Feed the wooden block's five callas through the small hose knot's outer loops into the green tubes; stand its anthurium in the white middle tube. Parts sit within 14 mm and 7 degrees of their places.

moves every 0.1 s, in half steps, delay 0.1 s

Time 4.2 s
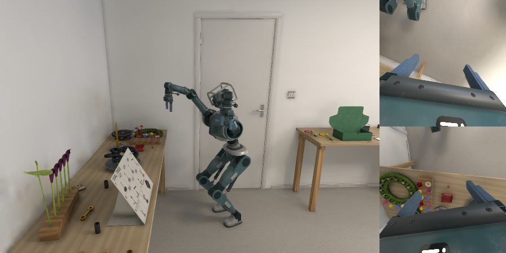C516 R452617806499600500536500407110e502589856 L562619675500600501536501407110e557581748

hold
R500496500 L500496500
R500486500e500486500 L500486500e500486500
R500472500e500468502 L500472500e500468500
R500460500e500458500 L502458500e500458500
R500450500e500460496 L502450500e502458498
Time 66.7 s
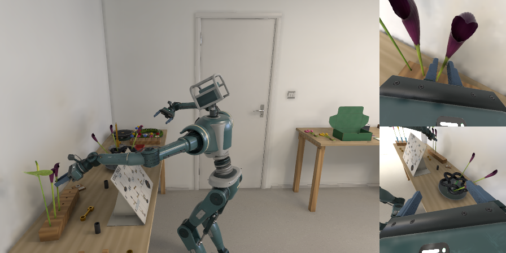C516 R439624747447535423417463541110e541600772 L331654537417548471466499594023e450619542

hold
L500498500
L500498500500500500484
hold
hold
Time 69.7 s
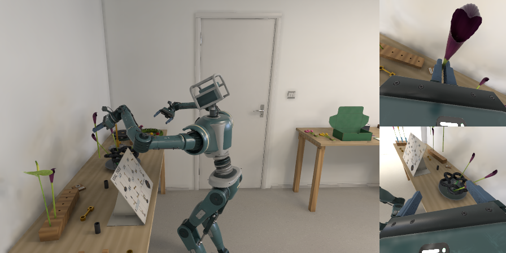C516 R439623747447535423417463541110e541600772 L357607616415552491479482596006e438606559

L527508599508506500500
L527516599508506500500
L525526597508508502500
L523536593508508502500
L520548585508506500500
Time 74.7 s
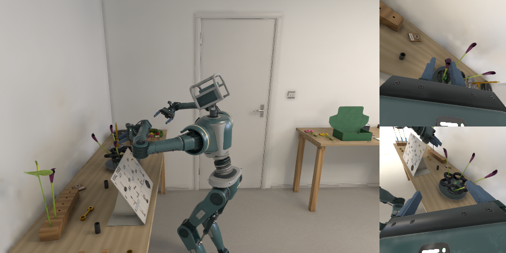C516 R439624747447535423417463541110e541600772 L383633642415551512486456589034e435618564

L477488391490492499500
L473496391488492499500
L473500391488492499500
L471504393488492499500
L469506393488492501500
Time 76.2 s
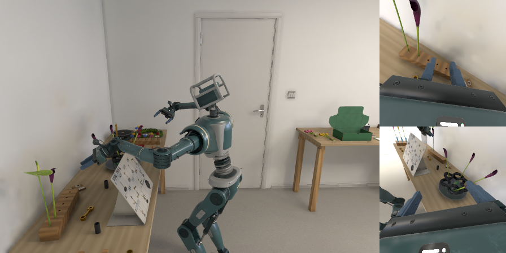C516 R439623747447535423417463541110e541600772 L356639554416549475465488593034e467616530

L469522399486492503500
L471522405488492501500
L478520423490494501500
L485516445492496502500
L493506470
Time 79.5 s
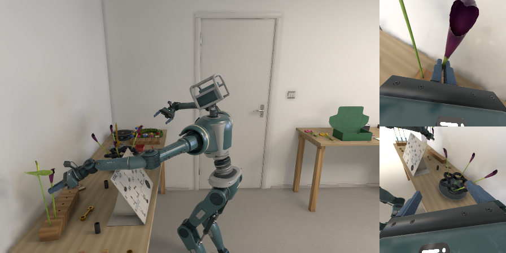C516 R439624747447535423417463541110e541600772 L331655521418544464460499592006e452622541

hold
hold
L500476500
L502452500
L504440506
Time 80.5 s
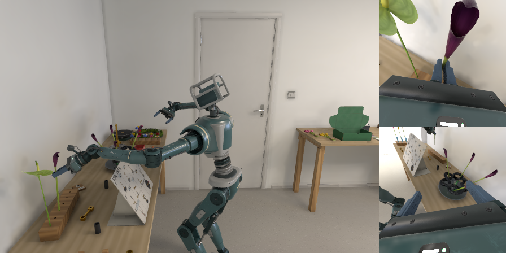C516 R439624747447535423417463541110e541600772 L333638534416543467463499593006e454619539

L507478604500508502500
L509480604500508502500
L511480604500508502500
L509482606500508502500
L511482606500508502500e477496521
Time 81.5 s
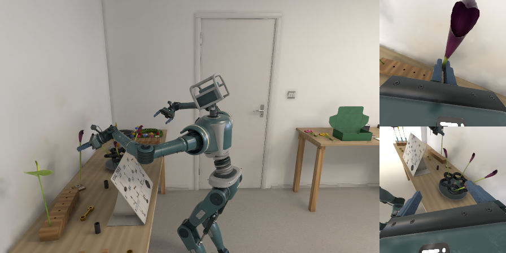C516 R439624747447535423417463541110e541600772 L341627592411540479477498597006e443619550

L515484605500510502500
L515484605500510502500
L517484603500508502500
L519484603500508502500
L519484605500508502500
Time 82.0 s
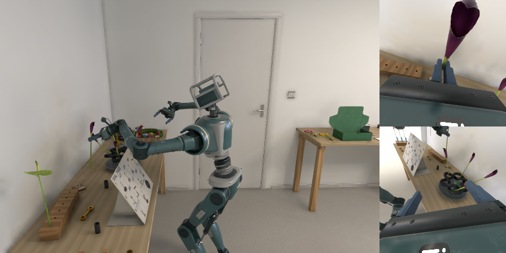C516 R439624747447535423417463541110e541600772 L346623621409538487485498599006e435619564

L521484603498508502500e475488563
L523486603498510502500
L523484603500510502500
L525484603500508502500
L527484601500508504500
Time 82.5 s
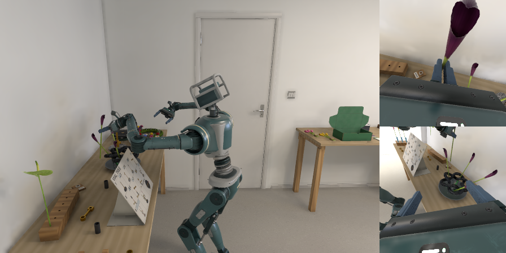C516 R439624747447535423417463541110e541600772 L352618650407536494493498600006e428616582

L527484599498510504500
L527486593498510502500
L524488577
L519492555500504502500
L509496528500504502500
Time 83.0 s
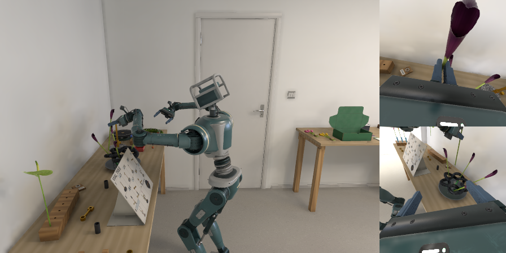C516 R439624747447535423417463541110e541600772 L360614674406534501500499600006e427614601

L502498508
hold
hold
B499499499
B491497490
B477494473
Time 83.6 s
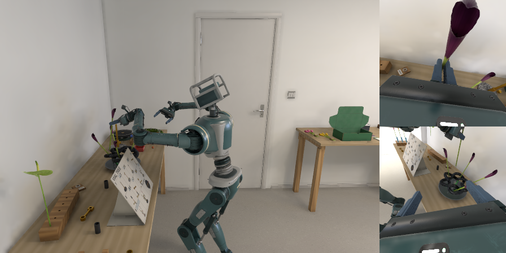C516 R439624747447535423417463541110e541600772 L361614677406534502502499600006e427614604

L506496500500500500500 B462491457
B453489448
B453489448
B460491455
B473493469
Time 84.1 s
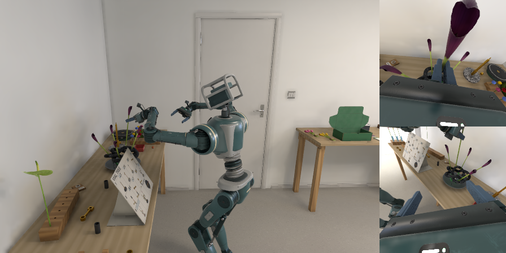C516 R477623756435534432424463553110e581600765 L388614699407534517517499598006e442614617

B489497487
hold
hold
hold
hold
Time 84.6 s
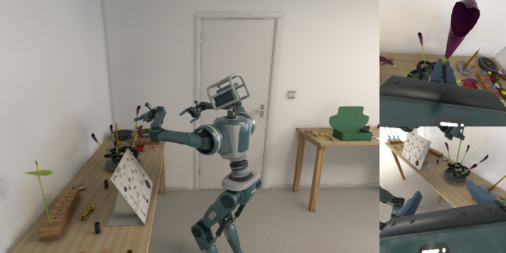C516 R489624758432535436427463557110e595600761 L398614706409534522523499597006e448614620

hold
L500500500
hold
hold
hold
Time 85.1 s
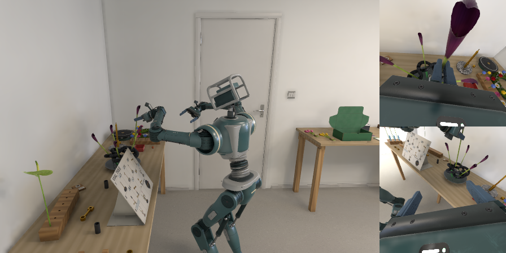C516 R489624758432535436427463557110e595600761 L398614706409534522523499597006e448614621

hold
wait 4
L515510481502496504500
L528522461502492510500
L534532452505492514500
L536540452507492516500
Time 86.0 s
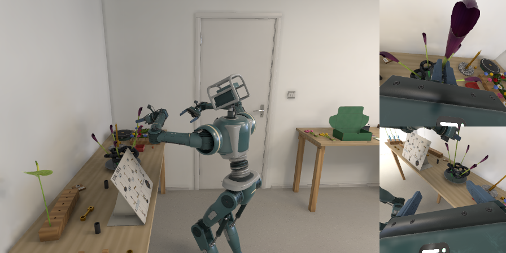C516 R490623758432535436427463557110e595600761 L403617700406529519519498598006e447616617

L530550462507492518500
L521558475505494520500
L513562485505496522500
L508562494505498522500
L502556498505498518500
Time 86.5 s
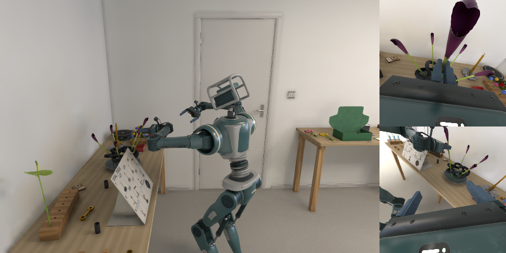C516 R490624758432535436427463557110e595600761 L409632692402510515515495599006e446626610

L500548502505500514500
L500538502502500510500
L498530502500500506500
L492522502
L488522503
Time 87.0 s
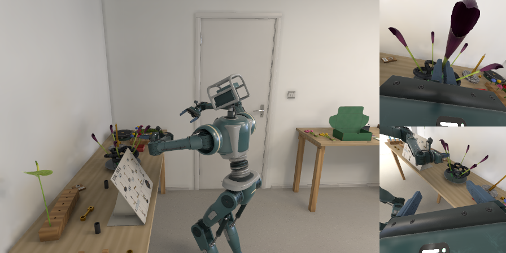C516 R490624758432535436427463557110e595600761 L408643692401500515515494599006e447633611

L486526503
L482530503
L478538505
L476544505
L480538507e504510510
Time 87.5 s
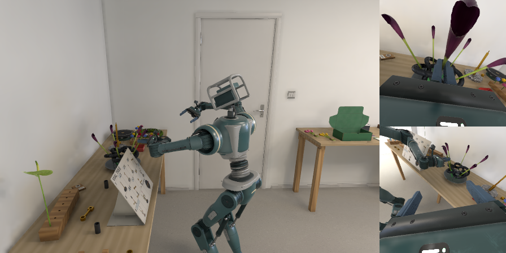C516 R490623758432535436427463557110e595600761 L403652694401500515515494599006e448636612

L486528505e502504510
L492514502
hold
hold
L500500500500500500528
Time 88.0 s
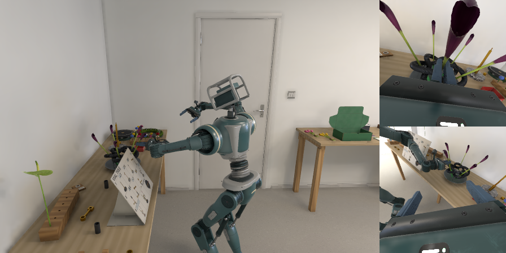C516 R490623758432535436427463557110e595600761 L401657694401500515515494599006e449638613

L502500498
hold
L504500500
L508500500
L516500499
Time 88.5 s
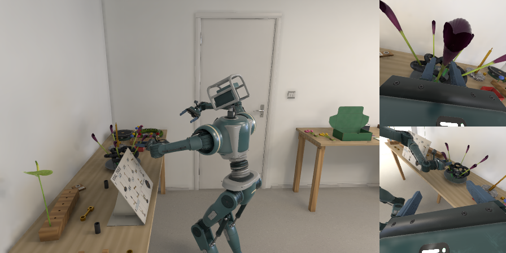C516 R490623758432535436427463557110e595600761 L401657694401500515515494599034e449638613

L524500497
L532500492
L539500480502498498500
L538500464502498494500
L513492437501498488500
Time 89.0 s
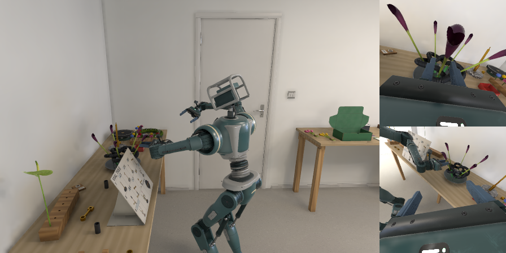C516 R490624758432535436427463557110e595600761 L410657691401501514514493599034e449639612

L482484413501496482500
L463476404501496478500
L459470408501496476500
L456462416501496478500e502452414
L454454422499498480500
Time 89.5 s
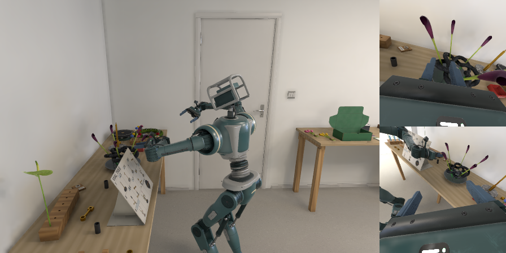C516 R490623758432535436427463557110e595600761 L403651667403520512510490599034e447633589

L454446426499498480500
L456440430499498480500
L459432438499498482500
L459432448499498484500
L468442462499498488500
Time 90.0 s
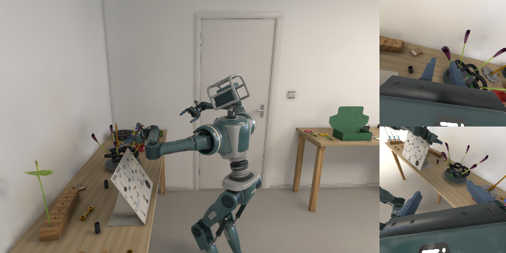C516 R490624758432535436427463557110e595600761 L391634649408537510507490599034e450621570

L479456473500498494500
L489474487500500498500
hold
hold
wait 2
B501500501
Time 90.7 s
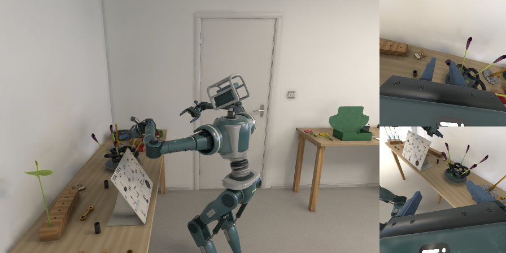C516 R490624758432535436427463557110e595600761 L387627644409541509506490599034e452618566

B504503507
B510508518
B516514531
L494504498 B523520544
B528525554
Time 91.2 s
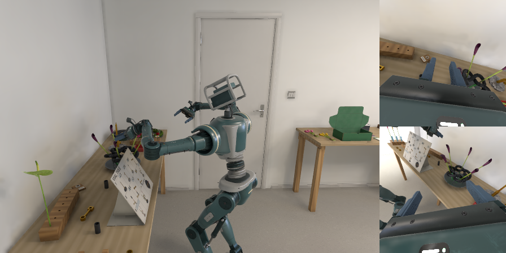C516 R474623752436534431423463552110e583600762 L380626631409541503499490600034e450618560

B532529562
B535532568
B537534572
B537535573
B536534572
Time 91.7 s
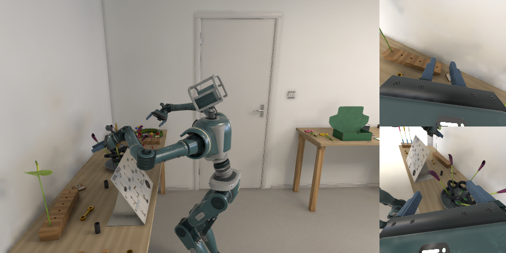C516 R422624722456535417413463531110e527600760 L361627581411541480474490596034e447618531

B534532570
B532530564
B529526556
B524521546
B518515535
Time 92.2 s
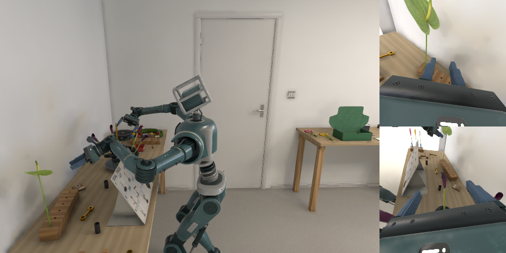C516 R380624680478535409408463508110e471600742 L356627529419541459451490587034e452618501

B511509521
B504504509
hold
hold
hold
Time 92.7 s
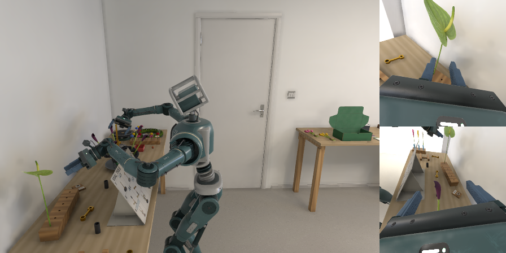C516 R373623670482535408407463504110e456600735 L357627517421541454446490584034e455618492

hold
hold
hold
L490510491
L479524481
L471534473498498498500
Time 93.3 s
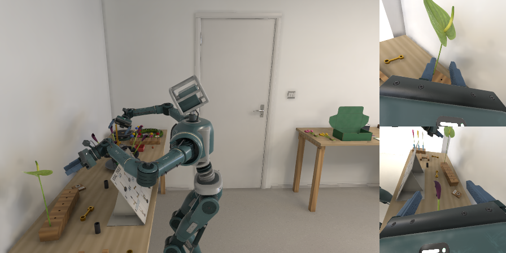C516 R373623670482535408407463504110e457600735 L356627517421541454446490584034e455618493

L466536470
L471530473
L481522481
L492510490
L496502498
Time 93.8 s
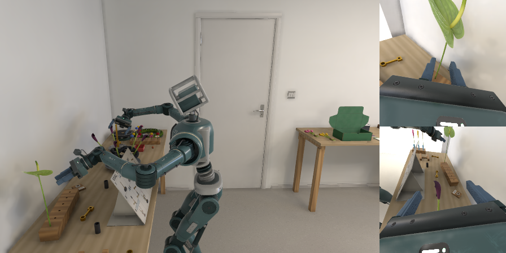C516 R373624670482535408407463504110e457600735 L348636510422541453445491583034e453620494

hold
hold
L486508491
L467516482500498498489
L455524474
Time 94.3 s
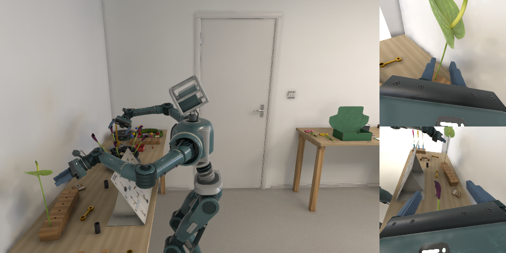C516 R373623670482535408407463504110e457600735 L347637509422541453445491583034e453621494

L450526468
L456524470
L463520478
L471514483
L479510487
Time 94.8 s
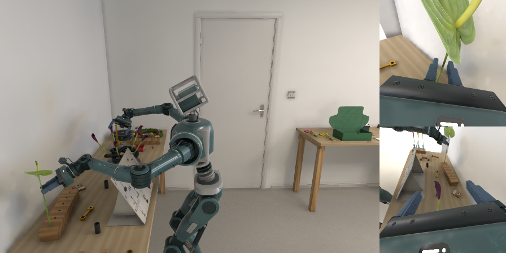C516 R373624670482535408407463504110e457600735 L334643502423542452444491583023e446623499

L490506493
hold
hold
L500500500500500500483
hold
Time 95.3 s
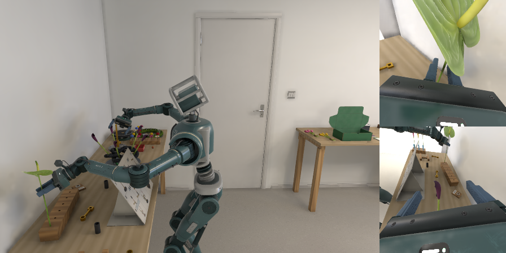C516 R373623670482535408407463504110e457600735 L331644500423542453445491583022e445624500

hold
hold
hold
hold
L502476496
L502452494
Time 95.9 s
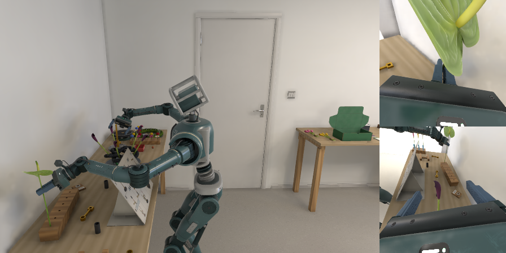C516 R373624670482535408407463504110e457600735 L331644500423542453445491583004e445624500

L502440496
L500440504
L498442534
L497446568
L496452588498502500500e467478528
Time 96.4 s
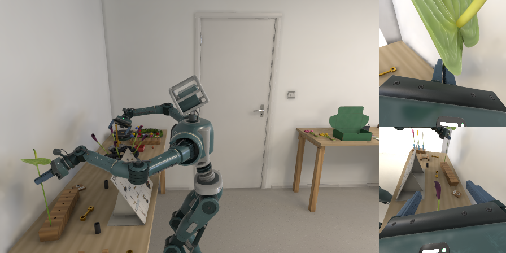C516 R373623670482535408407463504110e457600735 L332630502423542453445491583004e443619501

L497458592e466480534
L497462594498500500500e462482540
L497466596498500500500e462482544
L497464598
L499466596498500500500
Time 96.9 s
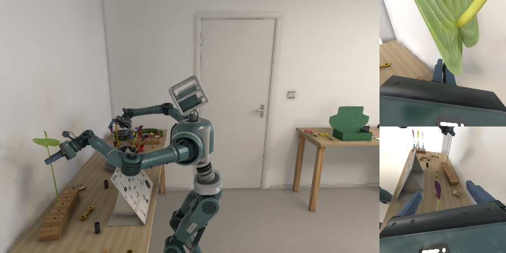C516 R373624670482535408407463504110e457599735 L331618527422541453445493583004e433614511

L499466596
L499468594498502500500
L499466594
L501466590498502500500
L504472572
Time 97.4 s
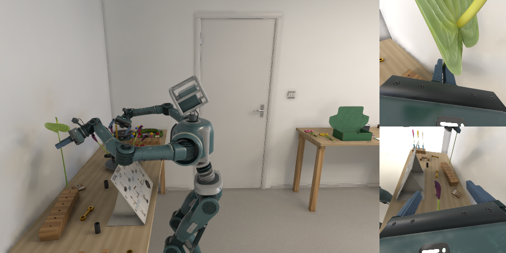C516 R373623670482535408407463504110e457600735 L331609554422540453446494584004e423608528

L504480548498500500500
L501490524
hold
L500500500
hold
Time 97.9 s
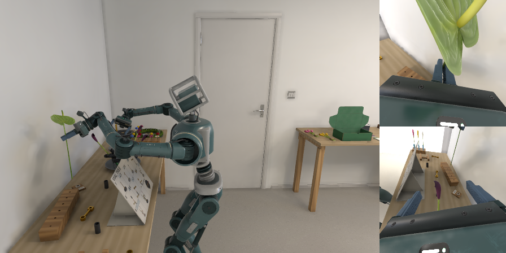C516 R373624670482535408407463504110e457600735 L332604566422540452446495584004e420605537

B500499499
B498497493
B495493481
B491487467
B487482455
B484479445
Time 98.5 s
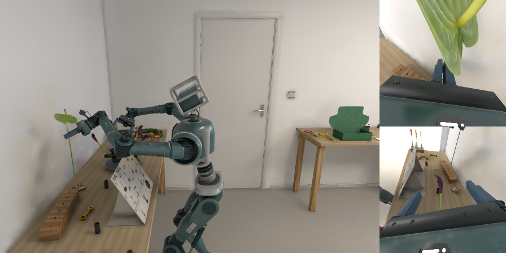C516 R378624680477535409408463509110e466600740 L331604578419540457451495587004e418605544

B482476437
B480474431
B479473428
B479473427
B480473430
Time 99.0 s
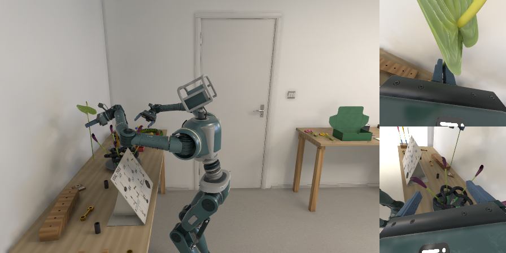C516 R410624723456535417413463531110e510600760 L340604636411540478474495597004e416605581

B481475434
B483478441
B486481451
B490485462
B494491475
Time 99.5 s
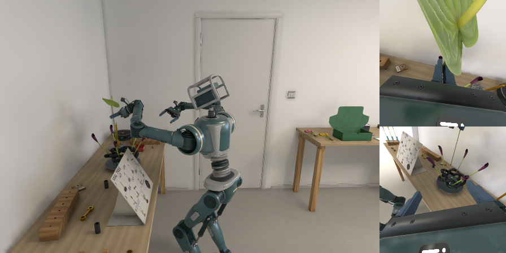C516 R451623756437534430423463551110e556600767 L362604688408539500498495600004e422605617

B497496488
hold
hold
hold
hold
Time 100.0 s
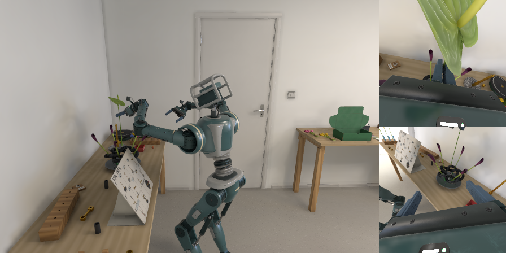C516 R459623760434535433425463555110e565600767 L367604697408540504503495600004e424605623

hold
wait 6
L498502502
L493516516500498500500
L485536529
L489554525498498500500
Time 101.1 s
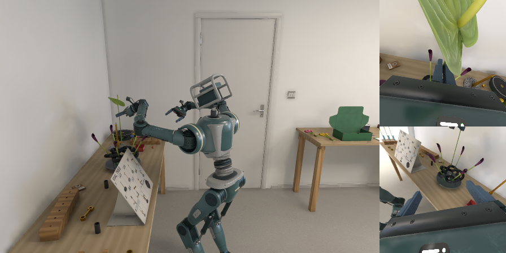C516 R459623760434535434425463555110e565600767 L366605699408540504502495600004e424606625

L495564510
L498554502
L500542500
L500532500
L500526500
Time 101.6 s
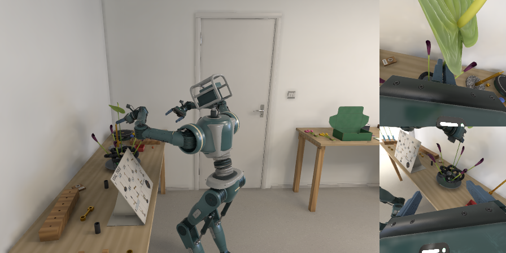C516 R459623760434535433425463555110e565600767 L365620702408540503501496600004e424613627

L500526500
L500528500
L500538500
L500550500
L500554500
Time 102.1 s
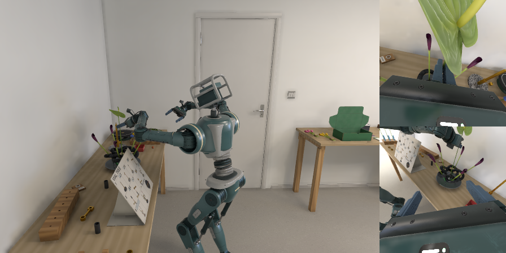C516 R459623761434535433425463555110e565600767 L365628702408540503501496600004e424617626

L500554500
L500546500
L500534500
L500518500
hold
